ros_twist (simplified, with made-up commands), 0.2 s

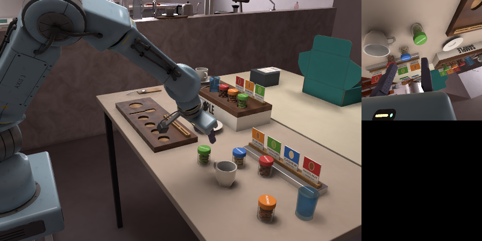R 584 -100 144, 42 28 -86, -23 95 19, 54. Base. Camera 179 -799 542, 40 81 -42, 89 -45 0

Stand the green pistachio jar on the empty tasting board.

twist: {linear: {x: 0.000, y: 0.000, z: 0.000}, angular: {x: 0.79, y: 0.54, z: -1.64}}
gripper: {position: 0.054}
cmd_vel: {linear: {x: 0.000, y: 0.000}, angular: {z: 0.00}}
